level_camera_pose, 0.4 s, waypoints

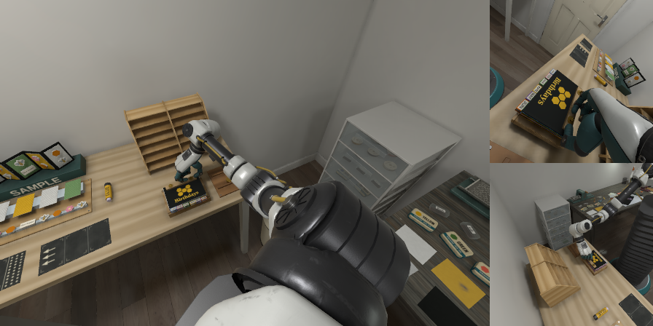R -215 652 500, 0 100 0, -89 0 -46, 12, tips 18 28 107, 18 66 108, 7 44 68, -10 41 60, -21 39 54. Base. Head -55 48. Camera 710, 0 74 67, 100 0 0
R446663375500600500411500454012t500500500i500500500m500500500r500500500l500500500 B500500500 E500500

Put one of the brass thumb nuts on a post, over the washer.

R446662375500600500411500454012i500501500m500500505r500500503l501500504
